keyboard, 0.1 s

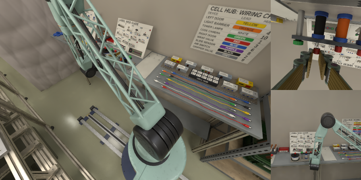R -108 484 822, 71 0 71, -71 0 71, 17. Base. Camera 612, 0 77 63, 100 0 0

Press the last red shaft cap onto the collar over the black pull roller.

> f3 x9
